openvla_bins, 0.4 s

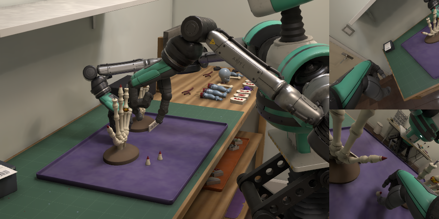R -153 72 1710, -2 95 32, 94 13 -31, 15, tips 15 25 125, 16 68 126, 7 43 74, -10 40 66, -22 39 60. L -33 14 1055, -2 95 31, 96 11 -27, 16, tips 15 -25 125, 15 -68 125, 7 -44 74, -10 -41 66, -22 -39 60. Base. Camera 644, 3 -95 -31

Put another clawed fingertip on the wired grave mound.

128 138 131 128 128 128 40 128 128 128 128 128 128 128 128 128 128 128 128 128 128 128 128 128 128 128 128 128 42 128 128 128 128 128 128 128 128 128 128 128 128 128 128 128 128 128 128
